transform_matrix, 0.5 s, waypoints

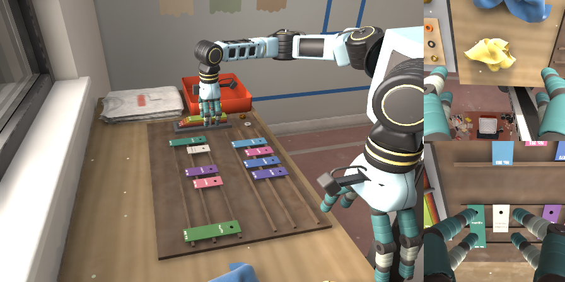R 488 -398 934, 0 -1 -100, 3 100 -1, 44, tips 19 -30 131, 19 30 131, -19 30 131, -19 -30 131. L 418 259 1072, 0 0 -100, 0 -100 0, 112, tips 19 66 131, 19 -66 131, -19 -66 131, -19 66 131. Base. Camera 704 509 1434, -20 -82 -54, -97 25 -1
right matrix: -1.000 0.028 0.000 0.488 0.028 1.000 -0.008 -0.398 0.000 -0.008 -1.000 0.934; gripper: 0.044; thumb: 0.019 -0.030 0.131; index: 0.019 0.030 0.131; middle: -0.019 0.030 0.131; ring: -0.019 -0.030 0.131
left matrix: 1.000 0.001 -0.002 0.418 0.001 -1.000 0.001 0.259 -0.002 -0.001 -1.000 1.072; gripper: 0.112; thumb: 0.019 0.066 0.131; index: 0.019 -0.066 0.131; middle: -0.019 -0.066 0.131; ring: -0.019 0.066 0.131
base: 0.000 0.000 0.000

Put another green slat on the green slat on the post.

right matrix: -1.000 0.027 0.000 0.533 0.027 1.000 -0.001 -0.188 0.000 -0.001 -1.000 0.917; index: 0.019 0.031 0.131; ring: -0.019 -0.031 0.131
left matrix: 1.000 0.001 -0.001 0.418 0.001 -1.000 -0.001 0.259 -0.001 0.001 -1.000 1.071
